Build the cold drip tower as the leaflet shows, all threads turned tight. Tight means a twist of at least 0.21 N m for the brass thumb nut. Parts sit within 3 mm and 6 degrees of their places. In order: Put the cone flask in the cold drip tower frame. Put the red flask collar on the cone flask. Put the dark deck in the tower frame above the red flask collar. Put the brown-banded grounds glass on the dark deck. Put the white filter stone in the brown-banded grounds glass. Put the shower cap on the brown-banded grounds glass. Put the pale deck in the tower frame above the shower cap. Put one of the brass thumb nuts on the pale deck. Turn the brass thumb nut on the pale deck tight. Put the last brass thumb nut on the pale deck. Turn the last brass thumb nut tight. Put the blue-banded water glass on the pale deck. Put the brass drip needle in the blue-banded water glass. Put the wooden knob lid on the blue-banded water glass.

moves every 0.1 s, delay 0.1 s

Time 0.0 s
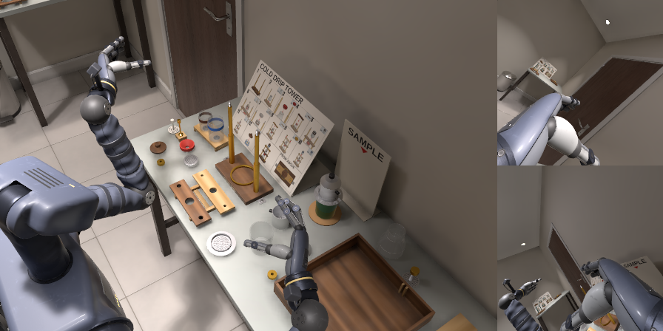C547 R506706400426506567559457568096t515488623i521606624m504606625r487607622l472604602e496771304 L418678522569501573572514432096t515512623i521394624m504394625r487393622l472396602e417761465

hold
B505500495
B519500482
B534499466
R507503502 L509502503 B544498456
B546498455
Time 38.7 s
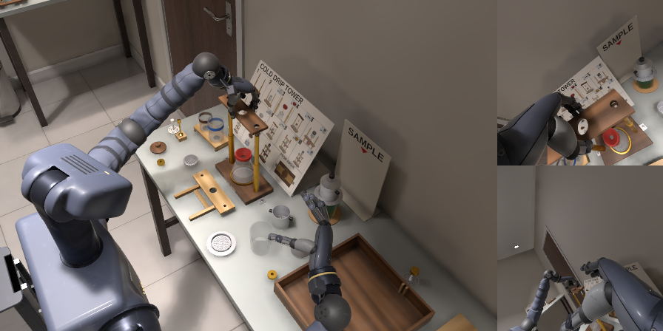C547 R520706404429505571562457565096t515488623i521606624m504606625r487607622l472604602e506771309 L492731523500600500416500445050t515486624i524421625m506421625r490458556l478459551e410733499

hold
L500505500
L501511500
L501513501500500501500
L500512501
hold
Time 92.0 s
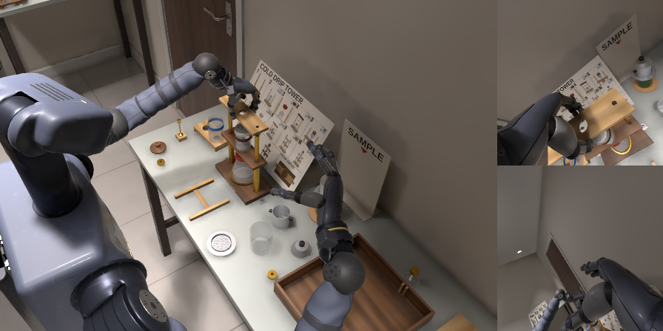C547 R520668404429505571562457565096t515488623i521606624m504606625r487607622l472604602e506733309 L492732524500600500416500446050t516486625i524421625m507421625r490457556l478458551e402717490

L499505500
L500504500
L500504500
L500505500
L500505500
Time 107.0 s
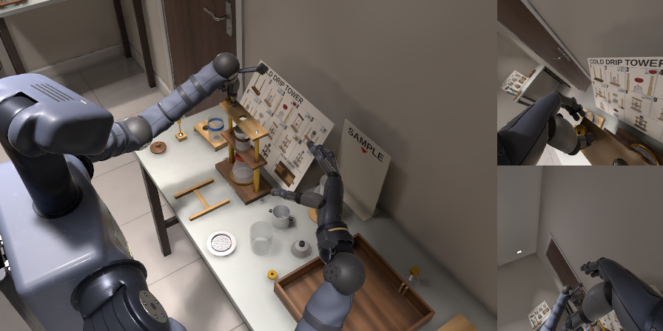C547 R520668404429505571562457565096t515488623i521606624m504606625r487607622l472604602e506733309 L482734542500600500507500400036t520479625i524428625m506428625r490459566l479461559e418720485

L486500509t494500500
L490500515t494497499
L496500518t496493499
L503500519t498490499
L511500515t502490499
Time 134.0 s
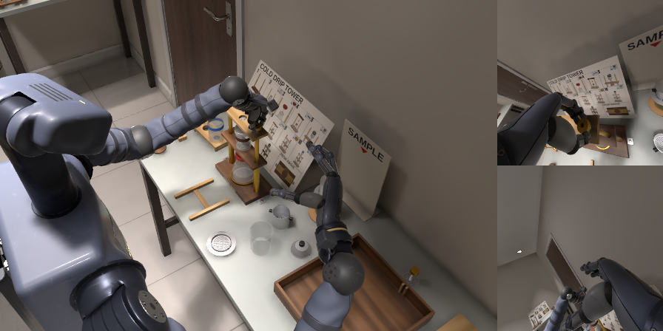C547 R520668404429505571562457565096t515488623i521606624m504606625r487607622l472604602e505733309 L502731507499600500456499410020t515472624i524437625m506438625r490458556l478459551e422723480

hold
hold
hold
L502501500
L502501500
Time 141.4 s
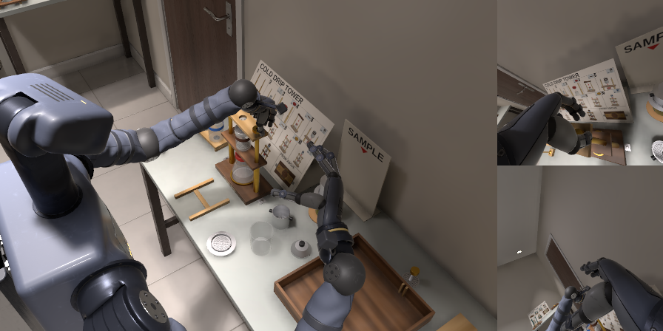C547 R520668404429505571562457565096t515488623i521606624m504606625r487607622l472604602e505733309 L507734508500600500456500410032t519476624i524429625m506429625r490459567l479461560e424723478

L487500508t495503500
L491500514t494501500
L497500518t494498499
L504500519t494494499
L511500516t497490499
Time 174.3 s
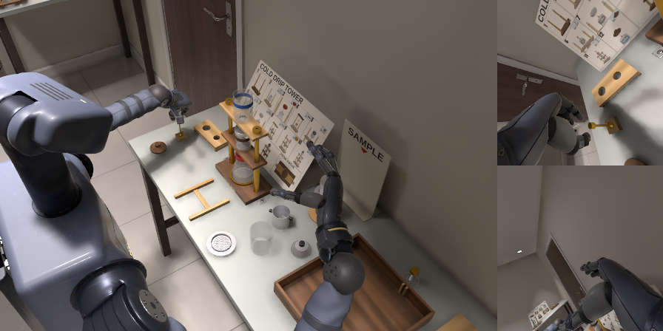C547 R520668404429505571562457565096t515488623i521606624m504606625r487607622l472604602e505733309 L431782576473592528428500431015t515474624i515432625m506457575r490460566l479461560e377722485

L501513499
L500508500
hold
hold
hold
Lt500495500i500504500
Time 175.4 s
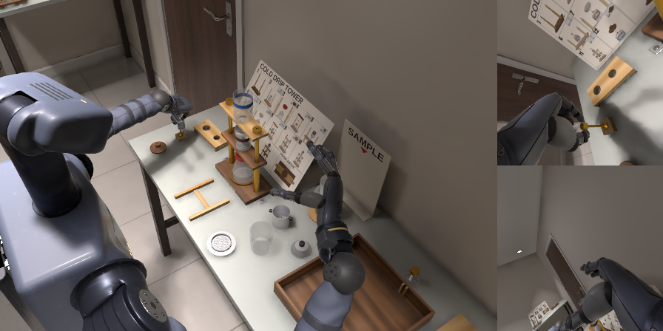C547 R520668404429505571562457565096t515488623i521606624m504606625r487607622l472604602e505733309 L432786576473592528428500431006t515468624i515438625m506457575r490460566l479461560e379723485

Lt500496500i501504500
Lt500496500i501504500
Lt500498499i500502499
Lt501494498i501506498m500500498r500500498l500500498
Lt501490496i501510496m500500497r500500497l501500497
Lt501489497
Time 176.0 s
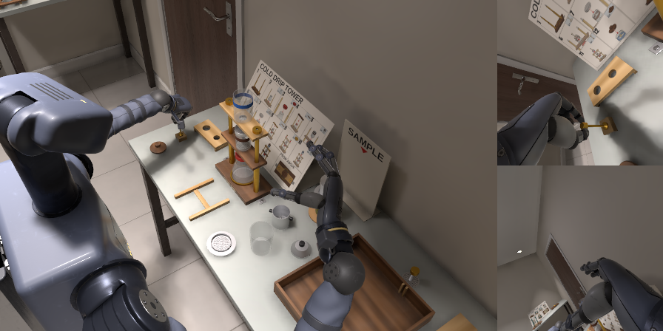C547 R520668404429505571562457565096t515488623i521606624m504606625r487607622l472604602e505733309 L432786576473592528428500431002t515465624i516440625m506456574r490460565l478461559e379723485

L500497499i502510497m500500497r500500497l501499497
L500492499m500500497r500500497
L501483499m500500497r500500497l500500498
L505473498500501500500m500500497r500500497l500500498
L512462494500504500500
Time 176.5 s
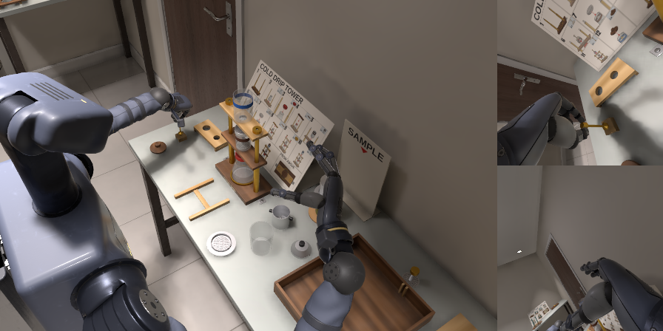C547 R520668404429505571562457565096t515488623i521606624m504606625r487607622l472604602e505733309 L432781575473592529428500431001t515464624i517440625m507456569r491460561l479460555e376721486

L521454489500506500500m500500497r500499497l500499498
L528449485500508500500
L532447483499509500500m500500497l500499498
L532448482499509500500m500500497r499499499
L532447481500510500500
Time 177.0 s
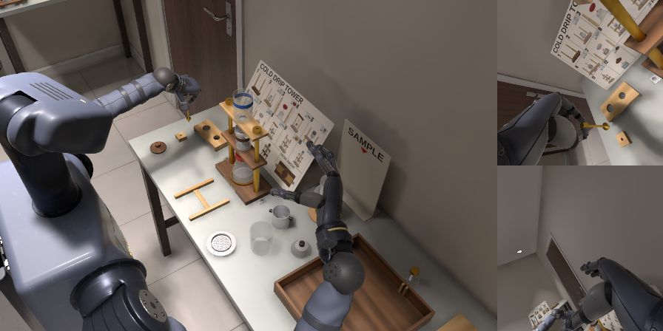C547 R520668404429505571562457565096t515488623i521606624m504606625r487607622l472604602e505733309 L446755568477592532419500441001t515464624i517440625m507456565r491459558l479459552e375714490

L530447479500511500500
L528446479499511500500t502490497m500499499r500499499l500499499
L526445478499511500500
L525445476500511500500
L523446475500511500500
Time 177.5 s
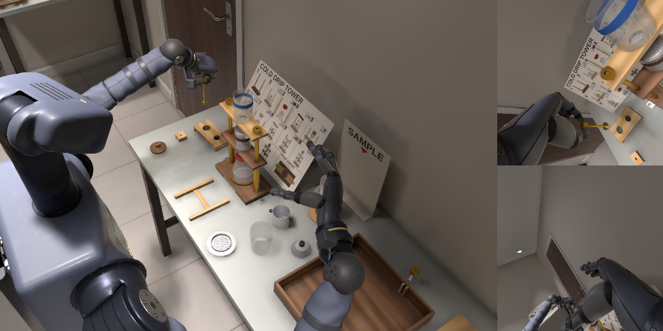C547 R520668404429505571562457565096t515488623i521606624m504606625r487607622l472604602e505733309 L462726557484592536409500459002t516464624i517440625m507455563r490458556l478458551e383707496

L522446473499511500500
L522446472499511500500
L523448469500511500500
L525453466500510500500
L529458463500509500500
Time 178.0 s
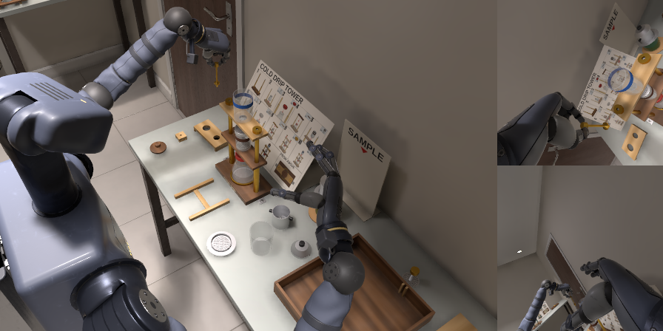C547 R520668404429505571562457565096t515488623i521606624m504606625r487607622l472604602e505733309 L475697542491592539402500478002t516464624i517440625m507455563r490458556l478458551e397698500

L532468462500509500500
L533481464499507500500
L528497471499505500500
L518511482500504499500
L509525492
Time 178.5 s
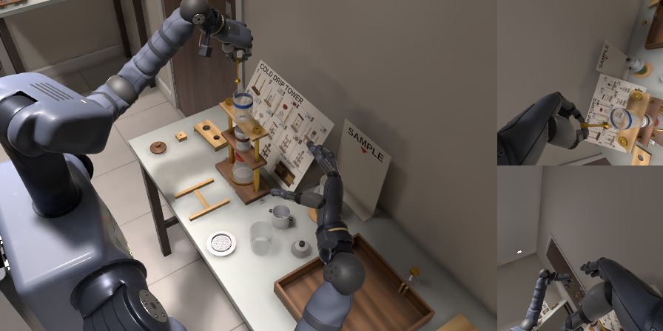C547 R520668404429505571562457565096t515488623i521606624m504606625r487607622l472604602e505733309 L491687524496592539400499492002t516464624i517440625m507455563r490458556l478458551e412696498

L502537498
L499543500
L499543500
L500536500
L500525499
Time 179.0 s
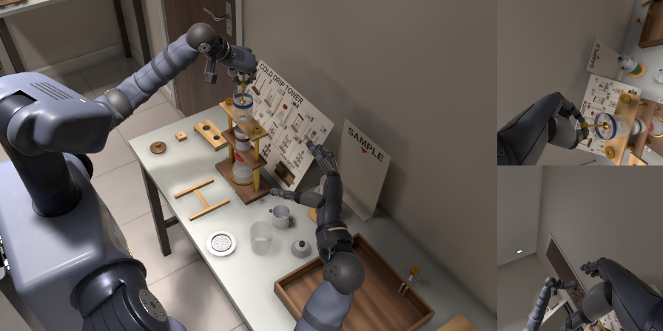C547 R520668404429506571562457566096t515488623i521606624m504606625r487607622l472604602e505733309 L492707523497592539400500493002t516465624i517440625m507455563r490458556l478458551e404707496

L500514499
hold
hold
hold
L500500500
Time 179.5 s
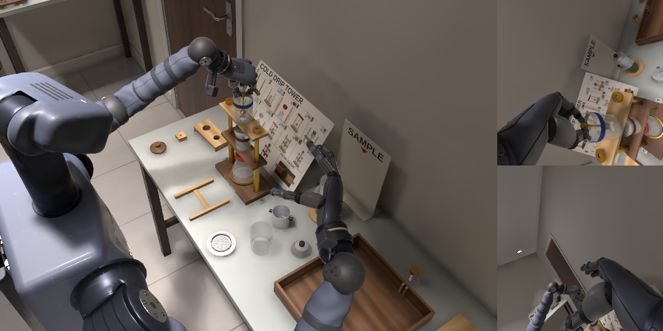C547 R520668404429505571562457565096t515488623i521606624m504606625r487607622l472604602e505733309 L492712523497592539400500493002t516465624i517440625m507455563r490458556l478458551e403708495

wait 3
L499500500
L499501500500500499500
L499502500
L499503500
L499504500
L500504500
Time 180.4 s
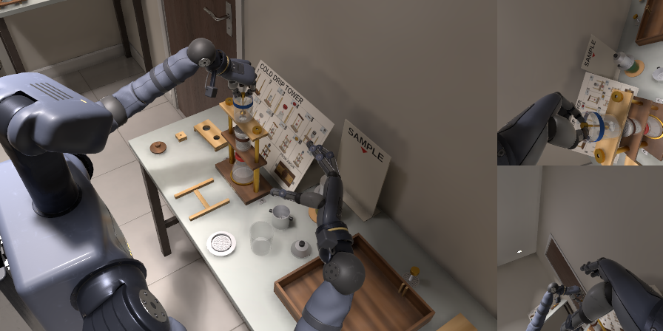C547 R520668404429505571562457565096t515488623i521606624m504606625r487607622l472604602e505733309 L492714523498592539400501493002t516465624i517440625m507455563r490458556l478458551e402709495

L500504500t503490497r500499499
L500506500500500500500
hold
L500499501
Lt499493497i501507497
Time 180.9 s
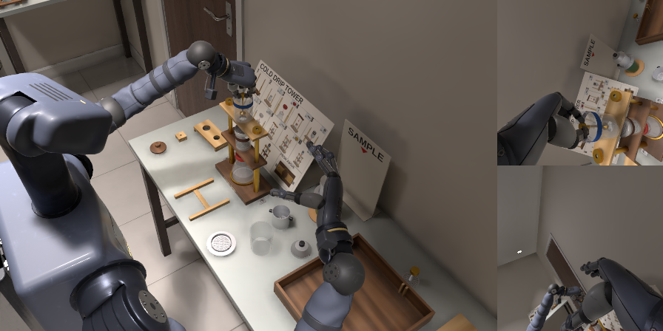C547 R520668404429505571562457565096t515488623i521606624m504606625r487607622l472604602e505733309 L492715523498592539400501493000t518459623i517447623m507455563r490457556l478458550e401709495

Lt498495498i500505498
hold
hold
hold
L500498500
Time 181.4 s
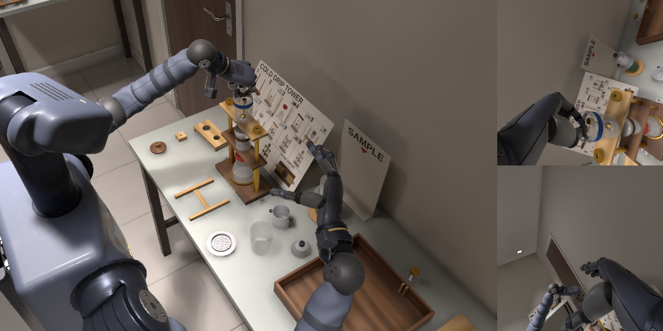C547 R520668404429505571562457565096t515488623i521606624m504606625r487607622l472604602e505733309 L492714523498592539400501493000t517458622i517447623m507455563r490457555l478458550e401709495

L500495500t498503502i499496502m500501510r500502509l501503508
Lt498502502i499498502m499501512r500503511l501503509
Lt499500502r500502509
Lt500497501i500503501
L500500500i500504500m500500501
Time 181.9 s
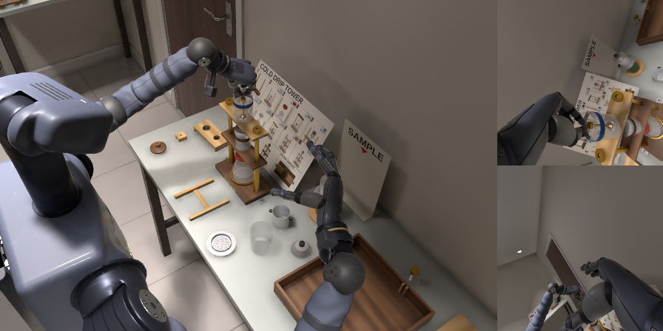C547 R520668404429505571562457565096t515488623i521606624m504606625r487607622l472604602e505733309 L492713523498592539400501493000t515460624i516444625m506456574r490460566l479461559e402709495

Li501505500
Lt500494498i501505498m500500499
Lt500493498i501505498m500500497r500500498l500500498
Li501505498r500500497l500500497
L500498500t501495498m500500497r500500498l500500498
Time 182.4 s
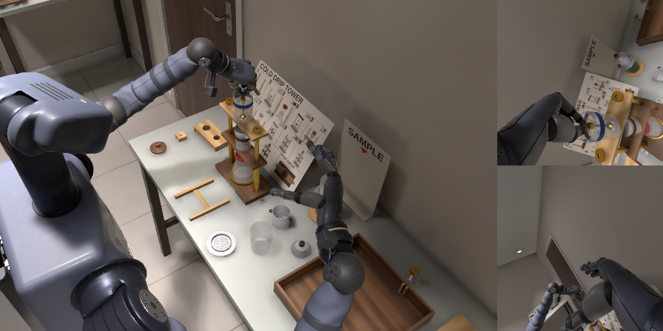C547 R520668404429505571562457565096t515488623i521606624m504606625r487607622l472604602e505733309 L492713523498592539400501493000t515458625i517446626m506456573r490460565l479461558e402709495

L500491500t501501499i500500499m500500499
L499484500t500513500i499490500m500500502r500500501l500500502
L493480501500499500500t500519500i498483500m500500503r500500502
L486481503500498500500t500518500i499483500
L474490506500496500500m500500501l500500501
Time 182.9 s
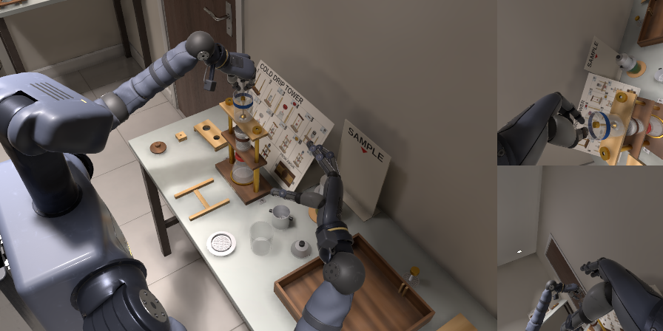C547 R520668404429505571562457565096t515488623i521606624m504606625r487607622l472604602e505733309 L490706523498592539400501492010t515471625i515435626m506456573r490460565l478461559e402705496

L463502509500495500500r500500501
L459518511500494500500
L460530510501493501500
L464541509501491501500
L468549509500490501500
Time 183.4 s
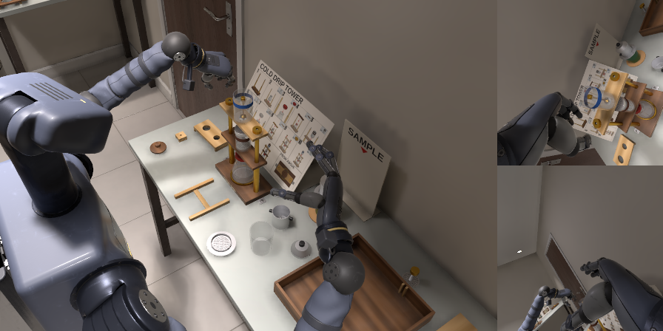C547 R520668404429506571562457566096t515488623i521606624m504606625r487607622l472604602e505733309 L470714528493591540402501481021t515478624i516428625m506456574r490460566l478461559e379707495

L471554510500490501500
L472555511501490501500e467513483
L470554514501489501500
L469552516501489501500
L467550519501489500500
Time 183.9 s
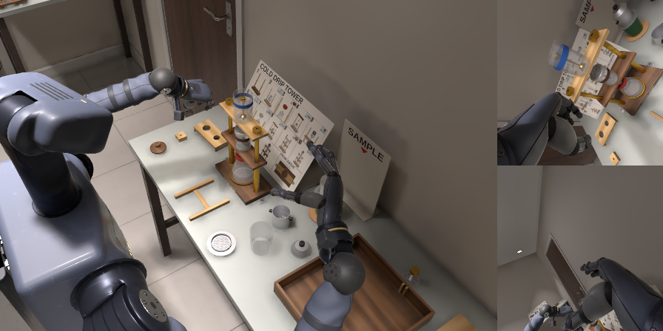C547 R520668404429505571562457565096t515488623i521606624m504606625r487607622l472604602e505733309 L454743534484591538408500462021t515478624i516428625m506456574r490460566l478461559e362713486

L465548521501488500500
L463546523501489501500
L462544524501490501500
L461542525501490501500
L461541526501490501500
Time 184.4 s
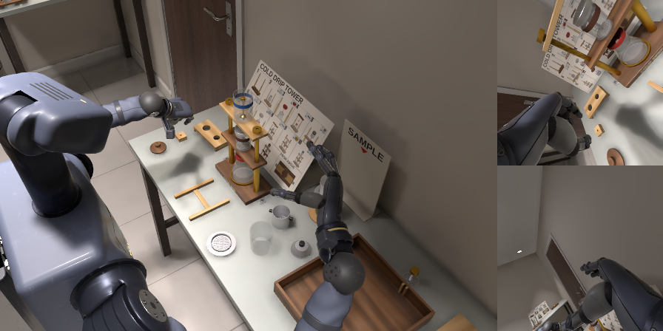C547 R520668404429505571562457565096t515488623i521606624m504606625r487607622l472604602e505733309 L433768546476591535417500444021t515478624i516428625m506456574r490460566l478461559e354719477

L461541526501491501500
L463540524501492500500
L469536520501493500500
L476532515500495501500
L487525509500497501500
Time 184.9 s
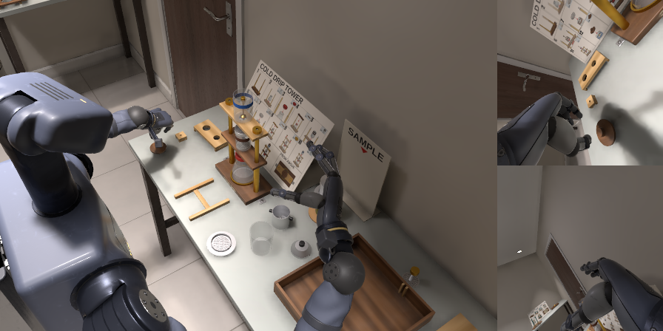C547 R520668404429506571562457565096t515488623i521606624m504606625r487607622l472604602e505733309 L414789559470590532427500432021t515478624i516428625m506456574r490460566l478461559e355724473

L497518503
L500509500
hold
hold
hold
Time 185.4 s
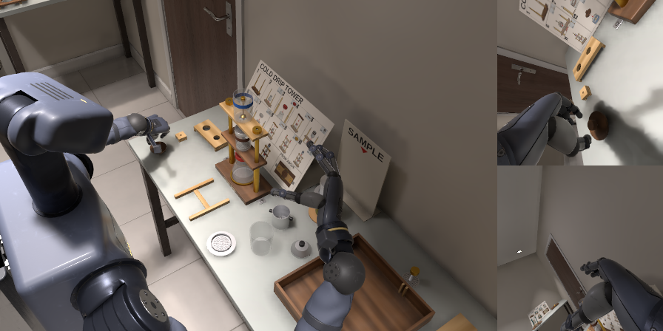C547 R520668404429505571562457565096t515488623i521606624m504606625r487607622l472604602e505733309 L411796560469590531428500431021t515478624i516428625m506456574r490460566l478461559e357726473

L501507500
L501514500
L500515500
L500512501501500499500
L500508500
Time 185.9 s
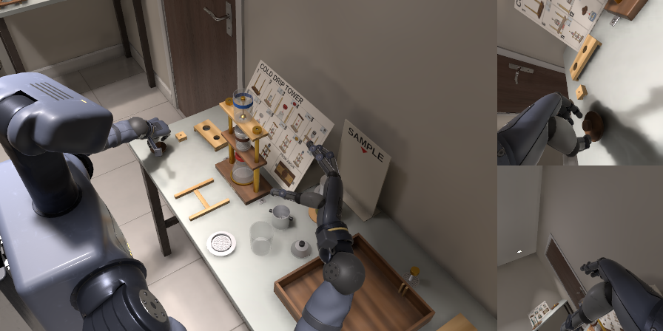C547 R520668404429505571562457565096t515488623i521606624m504606625r487607622l472604602e505733309 L411801560469590532428500431021t515478624i516428625m506456574r490460566l478461559e360729472

L500503499500500500500
hold
L500499500
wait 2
Lt500495500i500504500
hold
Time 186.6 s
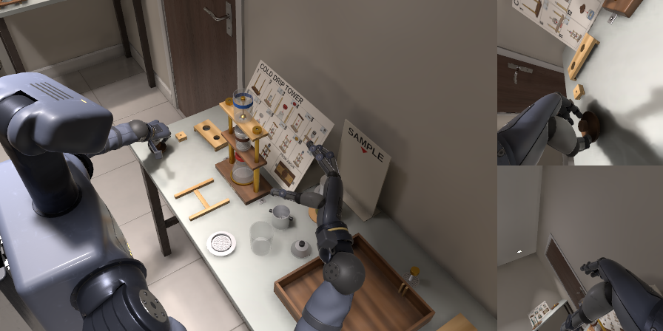C547 R520668404429505571562457565096t515488623i521606624m504606625r487607622l472604602e505733309 L412802560470590532428500431021t515478624i516428625m506456574r490460566l478461559e361729472

Lt500495500
Lt500496500i500504500
Lt499496500i499504500
Li499504500
Lt500496500i500504500
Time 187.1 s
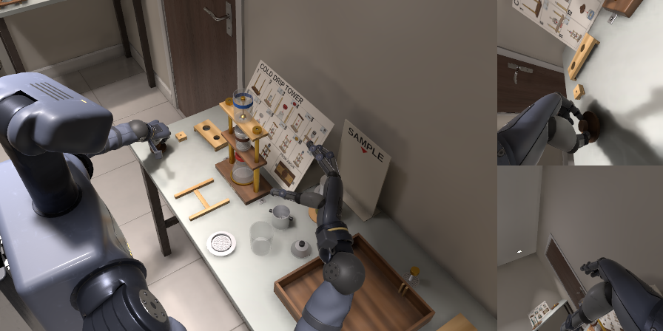C547 R520668404429505571562457565096t515488623i521606624m504606625r487607622l472604602e505733309 L412802560470590532428500431011t515471624i515434625m506456574r490460566l478461559e361729472

Lt500496500i500505500
Lt500501500i500501500
Lt501496498i501505498r500500499
Lt501490497i501510497m500500497r500500497l501500498
Lt502485496i502513496
L500497500t501486496m500500497r500500497l501499497
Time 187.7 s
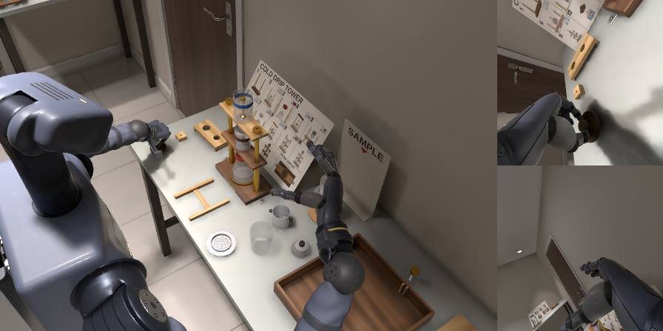C547 R520668404429505571562457565096t515488623i521606624m504606625r487607622l472604602e505733309 L411802560470590532428500431007t515469624i515437625m506456572r490460564l479461558e361729472

L500491500i502513496m500500497r500500497
L504483498500501500500m500500497r500500497l501500498
L510474495500503500500m500500497r500500497l500500498
L520465492500504500500m500500497r500500497l500500498
L529458488500506500500
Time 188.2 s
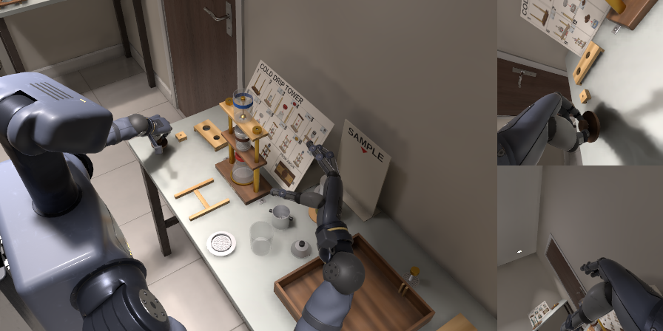C547 R520668404429505571562457565096t515488623i521606624m504606625r487607622l472604602e505733309 L416791558471590533426501433007t515468624i515437625m506456568r490460560l479460554e357726473

L536454485500508500500m500500497r500499497l500499498
L539453483500508500500
L539452483499509500500m500500497l500499498
L538450483499510500500
L537449484500510500500m500499498r499499499l500499499
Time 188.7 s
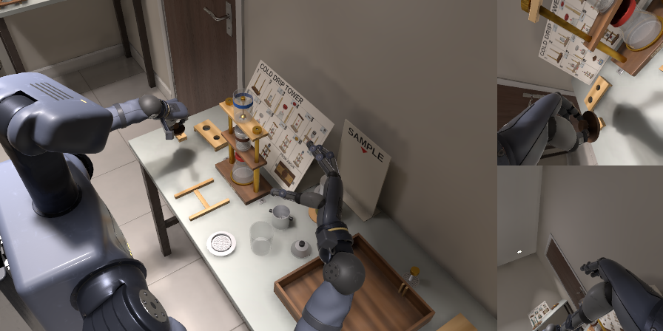C547 R520668404429505571562457565096t515488623i521606624m504606625r487607622l472604602e505733309 L437765550477590538416501446007t515468624i515437625m506456564r491459557l479459552e358718480

L535449484500510500500
L534447484499511500500
L532446484499511500500r500498499
L531445485500511500500
L530445485500511500500
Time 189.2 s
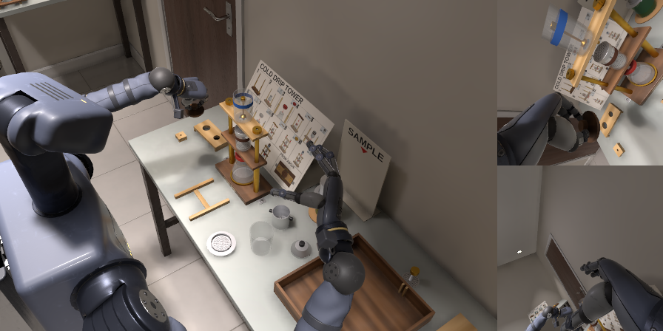C547 R520668404429505571562457565096t515488623i521606624m504606625r487607622l472604602e505733309 L456736542484590542407500464007t515468624i515437625m506455562r490457556l478458551e367710490

L530445484499510499500
L531446484499510499500
L533448483500510500500
L535451481500509500500
L538458479500508500500
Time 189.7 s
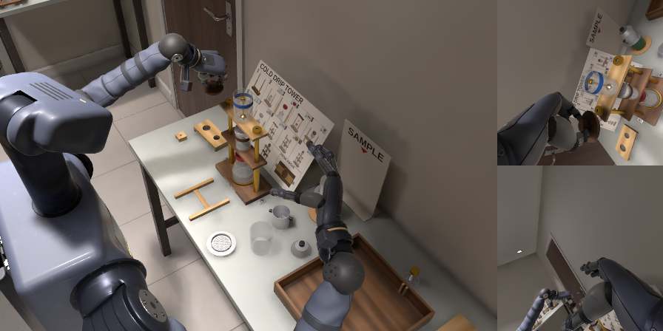C547 R520668404429505571562457565096t515488623i521606624m504606625r487607622l472604602e505733309 L473708533492590543402500482007t515468624i515437625m506455562r490457556l478458551e387704497

L540470478500508499500
L537485479500506499500
L531501482500504500500
L521512488500503500500
L509516495500502499500
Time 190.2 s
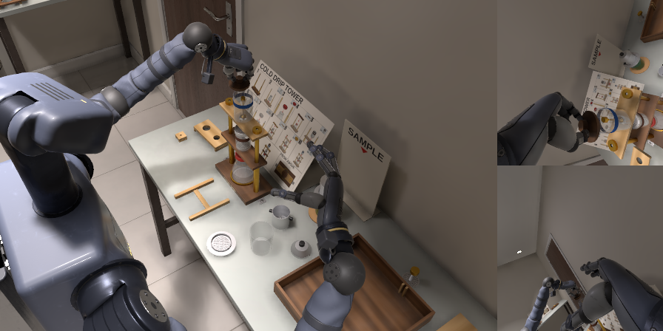C547 R520668404429505571562457565096t515488623i521606624m504606625r487607622l472604602e505733309 L492702523496590544400500492007t515468624i515437625m506455562r490457556l478458551e405703497

L501513499
L499506500
hold
hold
hold
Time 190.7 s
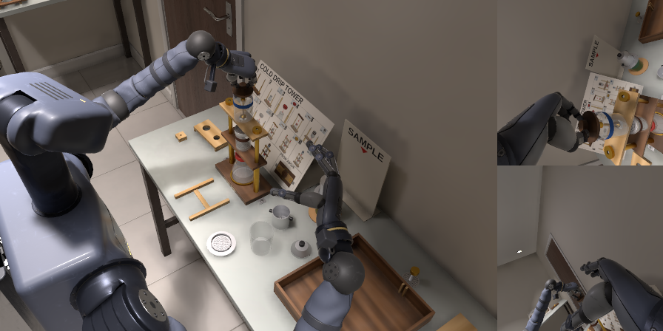C547 R520668404429505571562457565096t515488623i521606624m504606625r487607622l472604602e505733309 L492706523498590544400501493007t515468624i515437625m506455562r490457556l478458551e404705496

hold
L499500500
hold
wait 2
L500501500499500501500
L500503500
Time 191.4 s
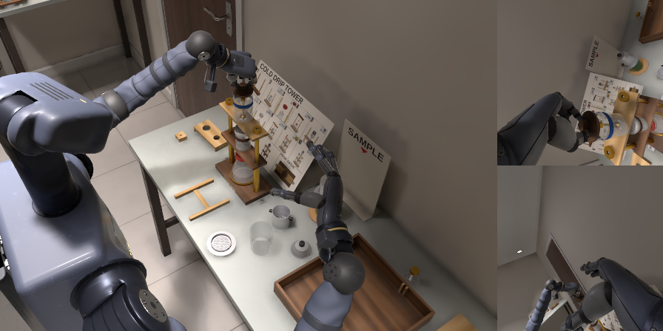C547 R520668404429505571562457565096t515488623i521606624m504606625r487607622l472604602e505733309 L492706523497590544400501493007t515468624i515437625m506455562r490457556l478458551e404705496

L500504500
L499505500
L499505500
L500505500
L500505499
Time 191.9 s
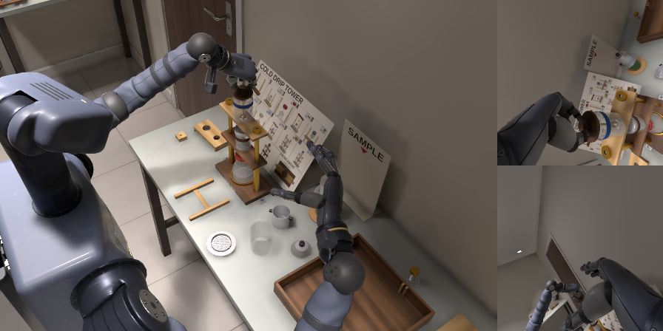C547 R520668404429505571562457565096t515488623i521606624m504606625r487607622l472604602e505733309 L492708523497590543400500493007t515468624i515437625m506455562r490457556l478458551e403706496

L500504499
L500501500
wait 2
Lt500491497i502510497
Lt500497499i501503499
Lt500501500i500499500
Lt500502500i500498500
Lt500503500i500497500
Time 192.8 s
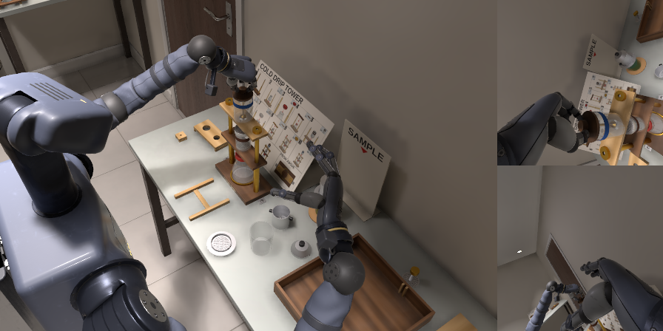C547 R520668404429505571562457565096t515488623i521606624m504606625r487607622l472604602e505733309 L492709523497590543400500493010t515470624i515435625m506455562r490457556l478458551e403707496

Lt500504500i500496500
Li500497500m500500501
Lt501503500m500501505r500501502l500500503
L500498500m500501506r500502506l501502505
L500490500t500502500m500500506r500502505l500501503
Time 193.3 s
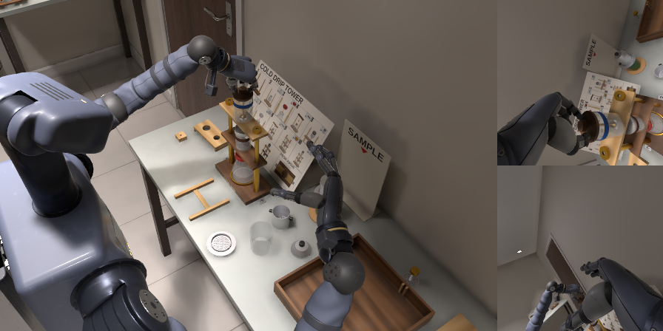C547 R520668404429505571562457565096t515488623i521606624m504606625r487607622l472604602e505733309 L492709523497590543400500493016t515474624i515431625m506456567r490458558l478459554e403706496

L499481500i500499500m500499504r500503504l501502505
L496478499m500499503r500502503
L491479499m500500502r500501503
L482482499m500500502l500500502
L472486499m500500502r500500502
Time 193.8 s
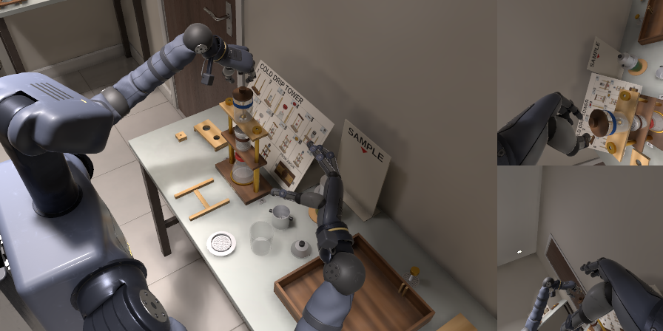C547 R520668404429505571562457565096t515488623i521606624m504606625r487607622l472604602e505733309 L488699522497590543400500493018t515476624i515430625m506456571r490461564l479461559e403702498

L460492499m500500502r500500502
L452497499r500499501
L448502499m500501501r500499501
L450506498m500501501e444495495
L459507498e453496492
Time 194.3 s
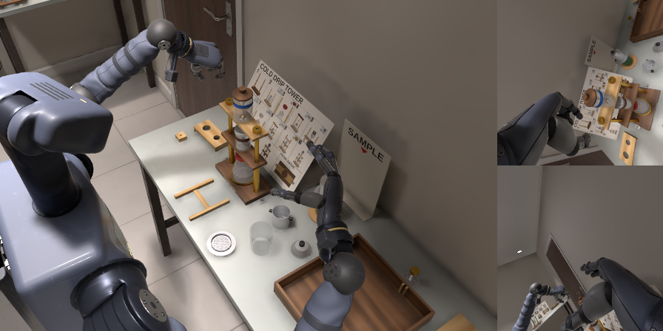C547 R520668404429505571562457566096t515488623i521606624m504606625r487607622l472604602e505733309 L463698521497590543400500493017t515476624i515430625m506456574r490460566l479461560e377700497

L470505499
L484503500
hold
hold
hold
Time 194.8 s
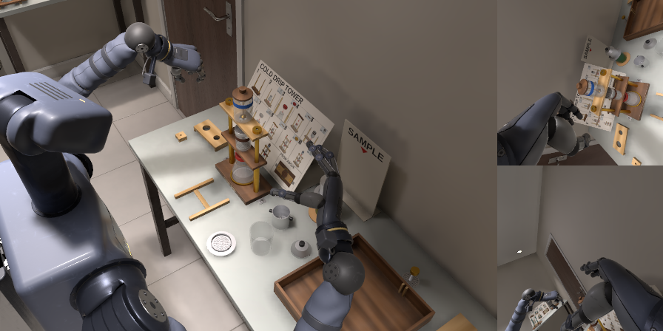C547 R520668404429505571562457565096t515488623i521606624m504606625r487607622l472604602e505733309 L455700521497590543400500493017t515476624i515430625m506457574r490460566l479461560e368699495

hold
hold
hold
hold
hold
